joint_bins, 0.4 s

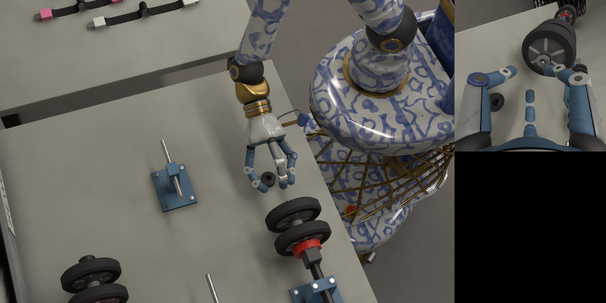R joints 27 32 27 131 74 52 -95, 409 210 77, 4 89 -45, 88 18 45, 52, tips 0 -34 146, 29 17 147, -29 16 147. Torso joints 443. Base. Camera 810 806 1537, -20 -43 -88, -93 37 3

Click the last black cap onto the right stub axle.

102 93 118 124 87 99 195 93 128 128 128 128 128 128 128 128 128 128 128 128 128
